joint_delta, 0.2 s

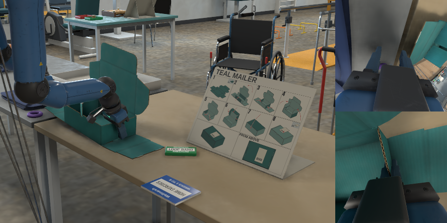R joints -13 -10 94 2 -60 14, 444 -123 22, 38 12 -92, 0 -99 -13, 6. L joints 38 13 66 28 -101 -37, 415 346 35, 0 -57 -82, 1 -82 57, 48. Torso joints 795. Base. Camera -512 -1417 639, 64 70 -31, 74 -68 0

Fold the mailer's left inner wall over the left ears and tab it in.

R502500500505500497494 L499502497500500499500 B500500500
